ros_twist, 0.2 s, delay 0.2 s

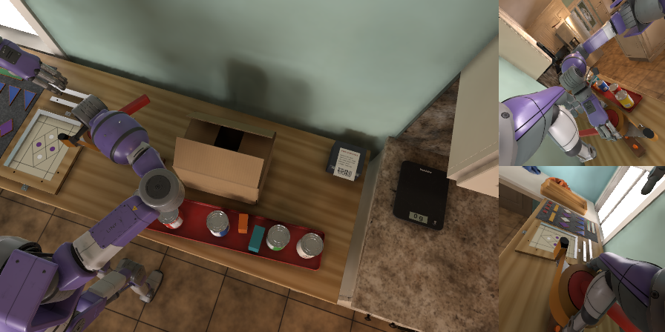R 464 -22 251, -6 -14 -99, 38 91 -15, 96, tips 15 -11 123, 22 108 122, 4 106 125, -13 101 122. L 493 74 434, 14 -14 -98, 14 98 -12, 66, tips 14 -6 125, 21 -87 125, 4 -87 125, -13 -89 121. Base. Camera 177 -616 1219, 32 10 -94, 32 -95 1

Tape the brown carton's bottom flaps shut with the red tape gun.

right_twist: {linear: {x: -0.130, y: 0.030, z: 0.189}, angular: {x: 0.14, y: 0.02, z: 0.86}}
right_gripper: {position: 0.086}
right_thumb: {thumb_x: 0.000, thumb_y: -0.009, thumb_z: 0.000}
right_index: {index_x: 0.000, index_y: 0.000, index_z: 0.000}
right_middle: {middle_x: 0.000, middle_y: 0.000, middle_z: 0.000}
right_ring: {ring_x: 0.000, ring_y: 0.000, ring_z: 0.000}
left_twist: {linear: {x: 0.003, y: -0.016, z: 0.000}, angular: {x: 0.00, y: 0.00, z: 0.00}}
left_gripper: {position: 0.067}
left_thumb: {thumb_x: 0.000, thumb_y: 0.000, thumb_z: 0.000}
left_index: {index_x: 0.000, index_y: 0.000, index_z: 0.000}
left_middle: {middle_x: 0.000, middle_y: 0.000, middle_z: 0.000}
left_ring: {ring_x: 0.000, ring_y: 0.000, ring_z: 0.000}
cmd_vel: {linear: {x: 0.000, y: 0.000}, angular: {z: 0.00}}
